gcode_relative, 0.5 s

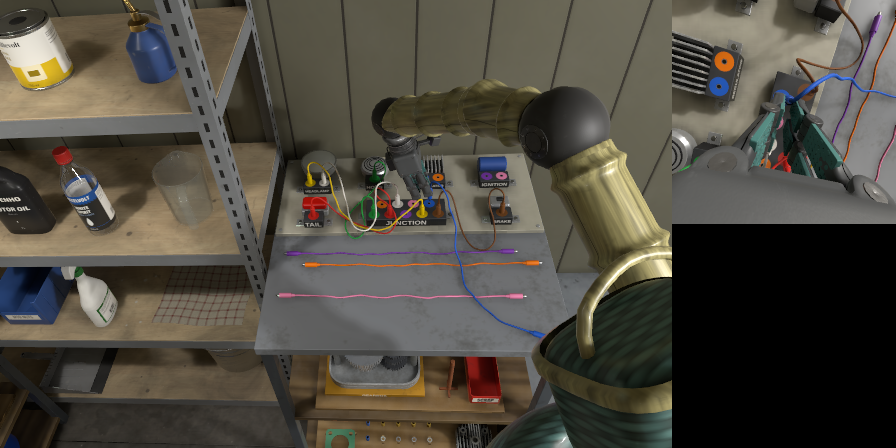R 854 -15 915, -6 -30 -95, -97 23 -1, 10. Base. Camera -71 274 1845, 68 -5 -73, -17 -98 -9

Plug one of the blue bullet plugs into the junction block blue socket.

G91 G1 X0.5 Y-0.3 Z-1.6 A0.0 B0.0 C0.0 S0.0
